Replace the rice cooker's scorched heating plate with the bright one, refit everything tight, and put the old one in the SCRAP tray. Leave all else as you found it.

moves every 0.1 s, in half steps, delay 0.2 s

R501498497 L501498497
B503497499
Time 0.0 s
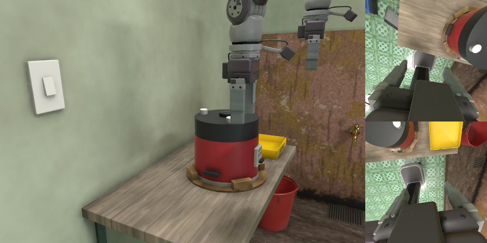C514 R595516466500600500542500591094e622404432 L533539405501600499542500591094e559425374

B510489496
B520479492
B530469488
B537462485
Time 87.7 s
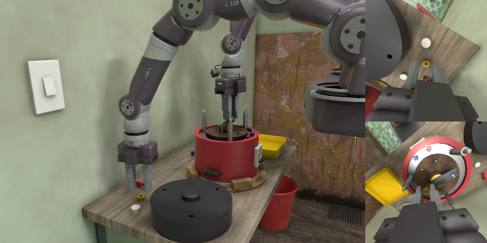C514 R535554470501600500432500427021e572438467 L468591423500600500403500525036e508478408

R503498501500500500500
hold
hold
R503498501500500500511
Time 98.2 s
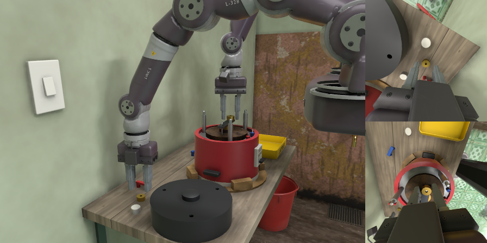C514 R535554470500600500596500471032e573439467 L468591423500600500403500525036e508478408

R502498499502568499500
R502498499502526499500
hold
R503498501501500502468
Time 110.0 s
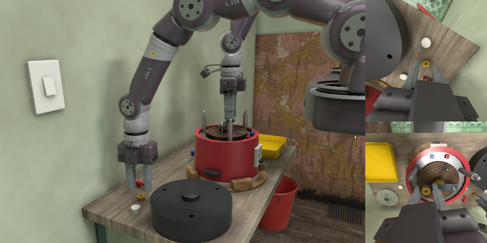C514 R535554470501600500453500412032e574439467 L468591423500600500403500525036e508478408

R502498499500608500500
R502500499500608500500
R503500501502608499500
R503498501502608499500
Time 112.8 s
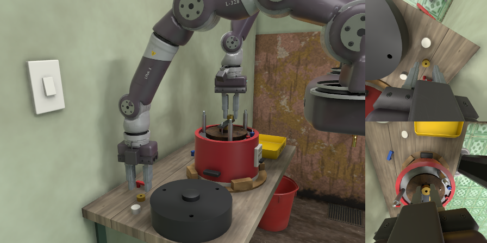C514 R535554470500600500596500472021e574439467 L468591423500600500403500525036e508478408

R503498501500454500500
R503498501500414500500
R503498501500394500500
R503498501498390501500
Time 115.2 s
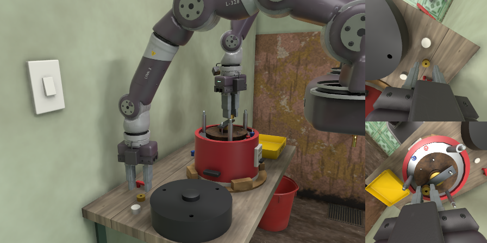C514 R535553470500600500419500442021e575439467 L468591423500600500403500525036e508478408

hold
hold
R503480501500506500500 L507480502500518500500
R501464508500512500500 L513458506498538501500
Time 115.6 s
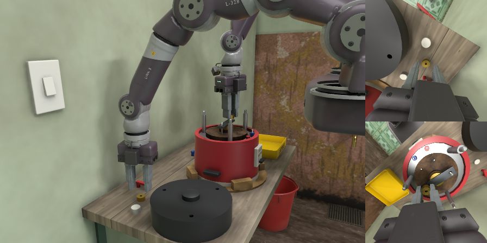C514 R535553470500600500419500441021e575439467 L468591423500600500403500525036e508478408

R494468525500524500500 L528438516498562501500
R485488545500538500500 L544430525500580500500
R474516569500550500500 L554428537499590498500
R466540587501556502500 L562432541497594499500
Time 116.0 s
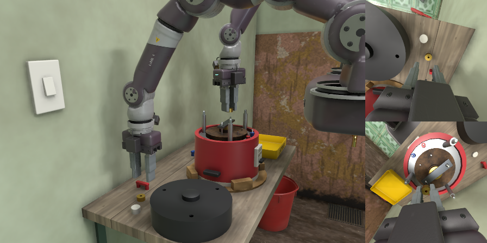C514 R533548473500600500412500452021e577436468 L472582425499600500417499555036e511471408

R462560595503556501500 L567436543497596499500
R462570597503556501500 L574440545499598498500
R465578592503554501500 L576444545499598498500
R467584587503552501500 L578448546499596498500
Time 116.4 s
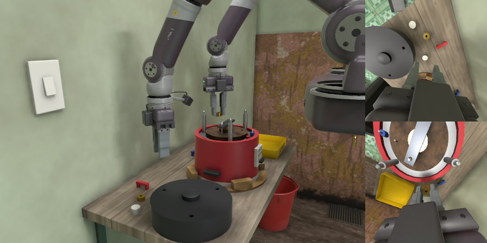C514 R525559494501600499400501495021e567448481 L486567434499600500479500598036e523453413

R470590581503550501500 L578452546499596498500
R472596575503548503500 L576454546499598498500
R476600563503542503500 L576458546499598498500
R482598546503536503500 L576460546499596498500
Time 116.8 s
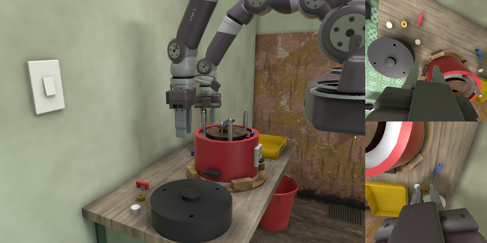C514 R518578511501600499405501531021e559468493 L502557443499600500548500588036e535444416

R490578527503526501500 L576466545499596498500
R497554509503516501500 L575470543500596500500
R499534503501508502500 L573476541500598500500
R499522498 L568482539499596498500
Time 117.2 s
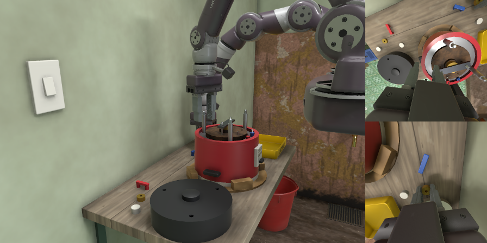C514 R516595518501600500413501550021e556485498 L517550453499600500593501537036e546438419

R501512497501500502500 L558494536499592498500
L547504529501586497500
L532514519501568497500
L516516510500546500500
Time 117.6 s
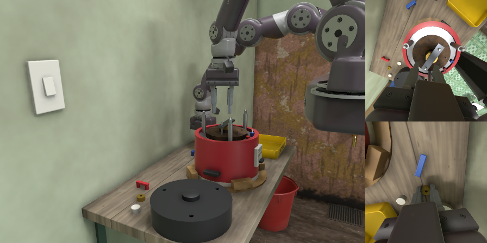C514 R516598518499600500414500551021e556488498 L530548460500600500596500471036e553437422

L505512503500524500500
L502504499
hold
hold
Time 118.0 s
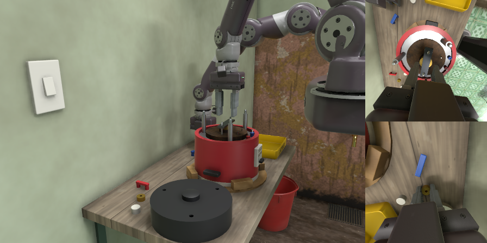C514 R516598518500600500414500551021e556488498 L532551461500600500587500450036e553438424

hold
hold
L499498498
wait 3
L502514499
L502532499500498500500
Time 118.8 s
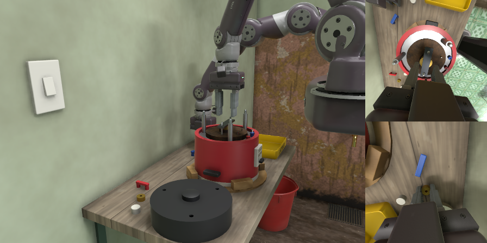C514 R516598518500600500414500551021e556488498 L531550461500600500587500451036e553438424

L502536499
L502528499
L501514497
L501504497
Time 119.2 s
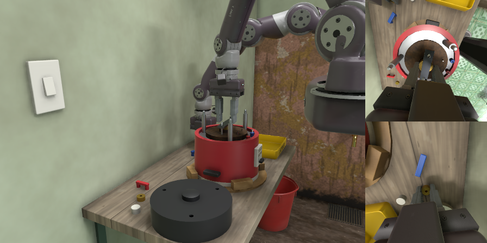C514 R516598518500600500414500551021e556488498 L532557461500600500588500452036e551442427

hold
L502500499500500500464
hold
hold
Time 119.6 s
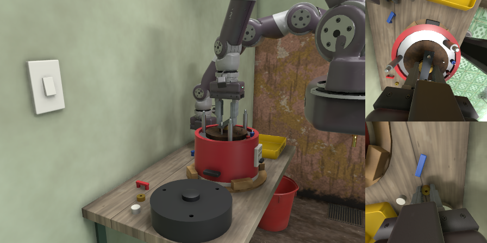C514 R516598518500600500414500551021e556488498 L532558461500600500588500452031e551442427

hold
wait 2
L501488497
L501478497
L501472497
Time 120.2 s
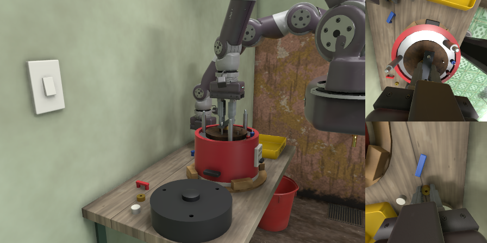C514 R516598518500600500414500551021e556488498 L532557461500600500587500452021e551442427

L499470498500498500500
L493464498500494500500
L483458499500492500500
L458458495500486500500
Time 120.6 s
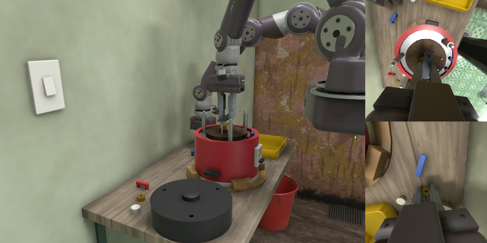C514 R516598518500600500414500551021e556488498 L531551461500600500588500453021e553438424

L434466490500478500500
L407482486500474500500
L390498486500472500500
L384520486499472503500
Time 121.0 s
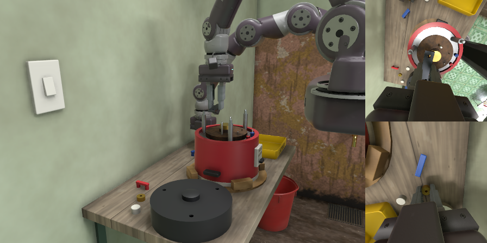C514 R516598518500600500414500551021e556488498 L521544460501600500593499464021e550436421

L387540484499472503500
L398562485501474502500
L410578488501476504500
L429596490501480504500
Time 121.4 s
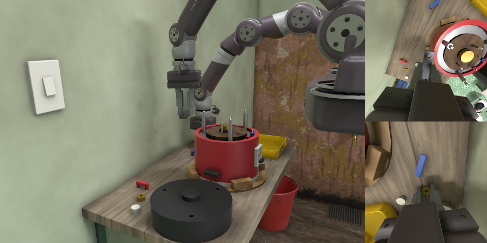C514 R516598518500600500414500551021e556487498 L497550458502600500599498483021e536444422

L447606492501482504500
L467614496501486502500
L482618497501492502500
L493614498501496502500
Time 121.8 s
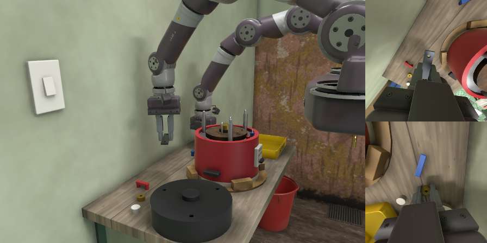C514 R516598518500600500414500551021e556487498 L483573456501600500600499499021e521467426

L500602500
L503578501
L504554501
L502534499
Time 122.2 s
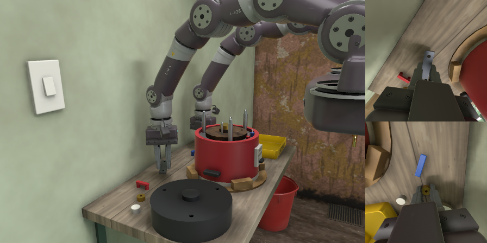C514 R516598518500600500414500551021e556487498 L482593456501600500600499501021e517481428

L504522499
L502510499
hold
hold
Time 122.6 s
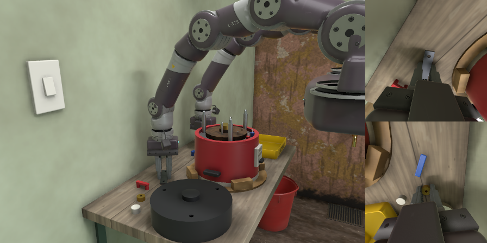C514 R516598518500600500414500551021e556487498 L482599456500600500600500500021e517488429

L502502499500500500517
hold
hold
hold
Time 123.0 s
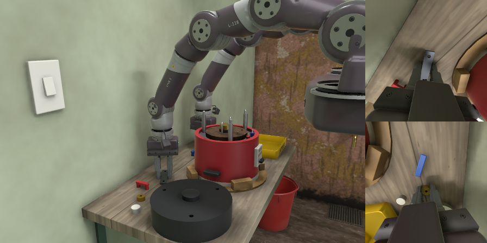C514 R516598518500600500414500551021e556487498 L481599456500600500600500500038e517489429

L504492499
L506470498
L506438500
L509410501
L518392503
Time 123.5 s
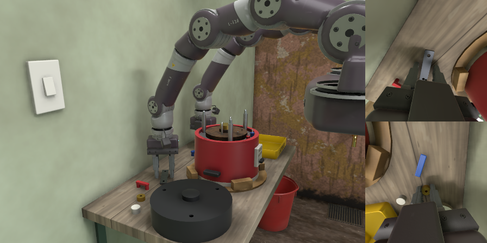C514 R516598518500600500414500551021e556487498 L482597456501600500600499500038e517486428

L530384503
L546386504
L563390507
L578402508499504498500
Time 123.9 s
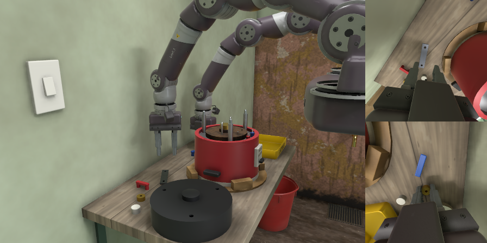C514 R516598518500600500414500551021e556487498 L486573457500600500600500500038e524462426

L594416509499508498500
L605432512499520498507
L616448512499534498500
L616468512499544498505
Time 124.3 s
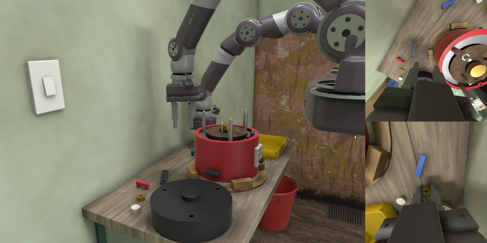C514 R516598518500600500414500551021e556488498 L503554458499600501600501496039e539445423

L607488511497548499500
L585506508497546499504
L559518506499540498500
L533518504501528497500
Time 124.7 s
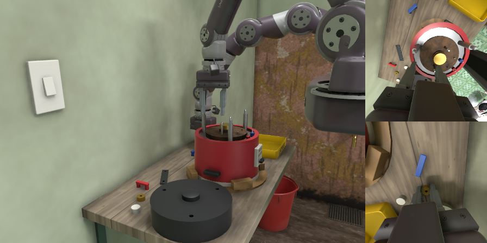C514 R516598518500600500414500551021e556488498 L526549461499600500594501466054e551438423

L515510499
L504502499499504498500
hold
L502498499500500500500
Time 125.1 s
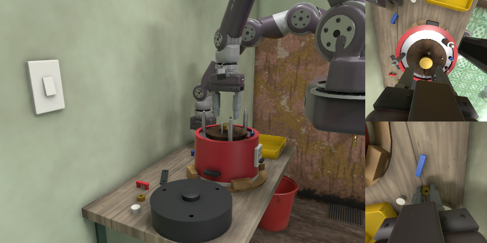C514 R516598518500600500414500551021e556488498 L531552461500600500587500451054e552439425

L501498497
hold
L499508498
L500526500
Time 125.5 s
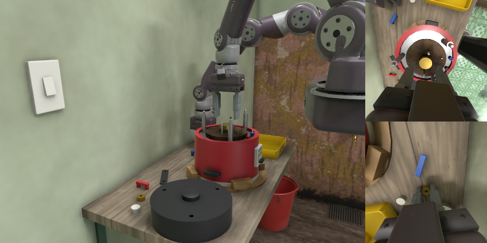C514 R516598518500600500414500551021e556488498 L531552461500600500587500451054e552439425

L500538500
L502536499
L502522499
L502510499
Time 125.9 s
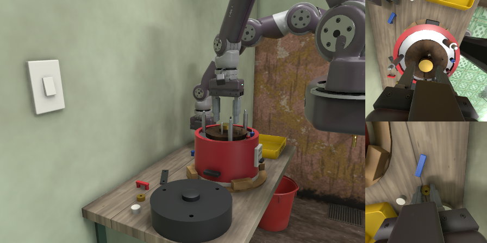C514 R516598518500600500414500551021e556487498 L531558461500600500587499451054e551443428

hold
hold
L501498497500500500460
L501498497500500500460
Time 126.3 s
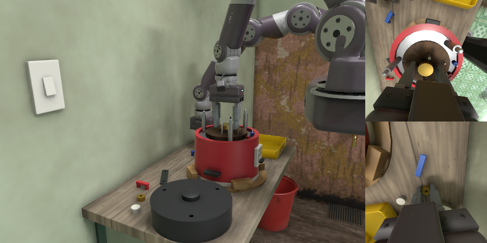C514 R516598518500600500414500551021e556487498 L531560461500600500587500451054e550444428

L500498500500500500463
L500498500
hold
hold
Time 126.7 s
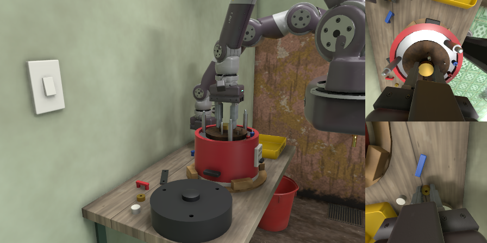C514 R516598518500600500414500551021e556488498 L531560461500600500587500451036e550444428

R502502499500500500515
hold
hold
R501500497
R503486497 L503488497
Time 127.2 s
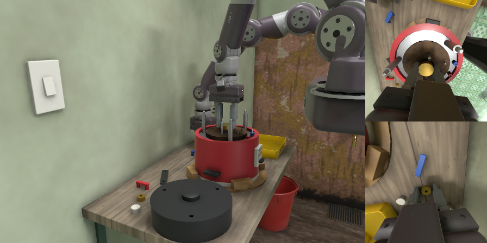C514 R516598518500600500414500551036e556488498 L531560461500600500587500451036e550444428

R501466497 L503472497
R501442496 L501454496
R502420493 L497442492
R506400485500500500503 L490436476
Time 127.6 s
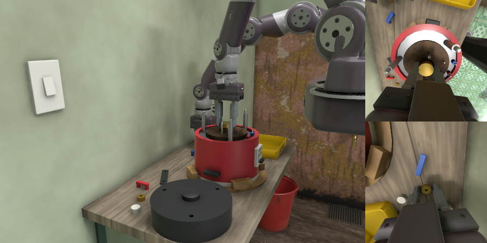C514 R516594518500600500414500551036e557482497 L531557461500600500587500451036e552441426

R508388474 L479436450
R512386458499500498503 L467442425
R515390442 L455452403
R520400428499500498503 L449464390
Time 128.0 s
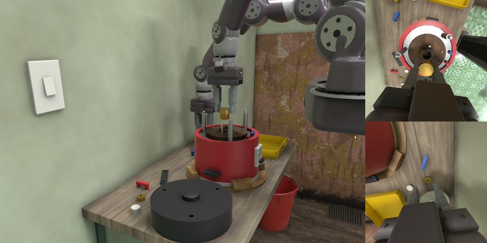C514 R517573515499600500414499551042e561463493 L528544455500600500587500451036e553432415

R524414414 L447476385
R527430403499500498505 L451486390
R530444393e528438438 L454494397e493496473
R533460388499498498504 L462502416
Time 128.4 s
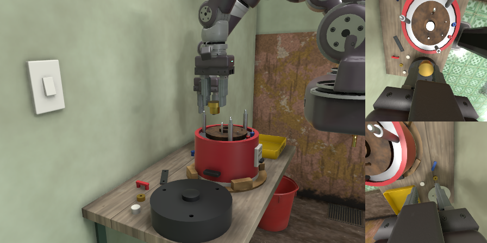C514 R521554499499600500414499551050e569446481 L517537433501600501587500451036e552427401

R533478384 L471508438
R533500390497500499504 L483510461
R530516406 L494504483
R524530431
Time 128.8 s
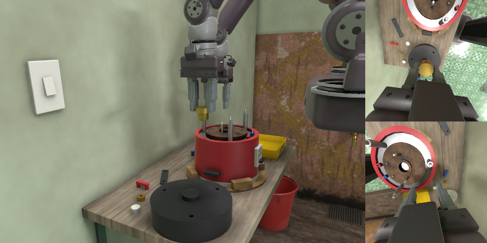C514 R527547475500600501414499550058e573438468 L510538417501600501587499451036e549427396

R515536457
R510530478
hold
hold
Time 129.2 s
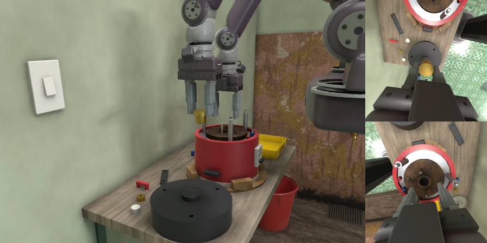C514 R530553463500600500414500550058e571440463 L509538416501600500587499451036e549427396

hold
hold
hold
hold
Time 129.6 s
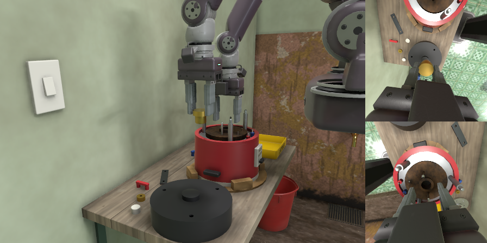C514 R530554462500600500414500550058e571440463 L509538416501600500587499451036e549427396

L503498501
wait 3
R502516499
R502534499500498500500
R502538499
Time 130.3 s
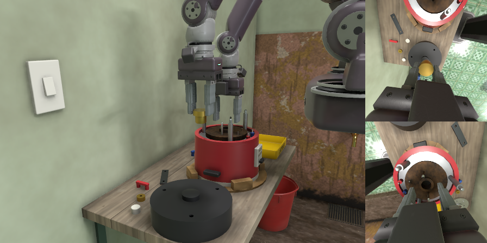C514 R530555462500600500414500550058e571441463 L509538416501600500587500451036e549427396

R502528499
R504514499
L504498501
hold
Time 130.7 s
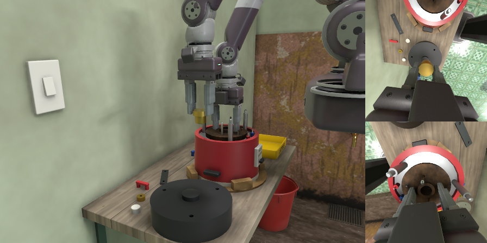C514 R530562462500600500413501550058e567446463 L509538416501600500587499451036e549427396

R503498501500500500460
R501500502500500500460
R500500500501500502460
R502500499501500502490
